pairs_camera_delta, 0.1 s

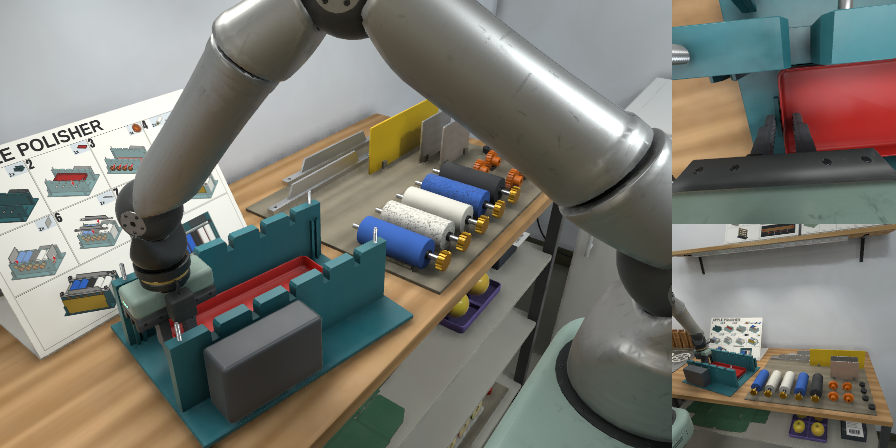R -217 170 789, 2 85 53, 76 -36 54, 22. Base. Camera 1408, 0 -86 -52

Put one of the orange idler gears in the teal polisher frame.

position x=+0 y=-11 z=-5
